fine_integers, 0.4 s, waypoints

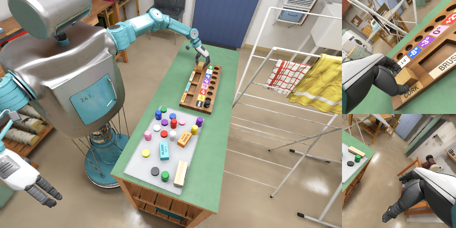R 368 -330 308, 0 0 -100, 100 0 0, 96, tips 15 -12 123, 21 106 124, 4 106 125. L 289 765 51, 0 -1 -100, -95 -30 0, 36, tips 16 -21 124, 24 -71 125, 6 -72 125. Base. Camera 710 -257 797, -34 53 -78, 81 58 4
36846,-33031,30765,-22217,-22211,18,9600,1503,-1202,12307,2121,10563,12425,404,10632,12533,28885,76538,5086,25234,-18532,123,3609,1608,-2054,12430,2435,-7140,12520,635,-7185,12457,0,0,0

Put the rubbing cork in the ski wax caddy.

36890,-33042,30741,-22218,-22209,13,9600,1500,-1198,12308,2123,10560,12426,403,10630,12534,28885,76538,4586,25236,-18531,128,2150,1842,-4276,11807,2275,-5915,12270,594,-6309,12191,-23,1,2
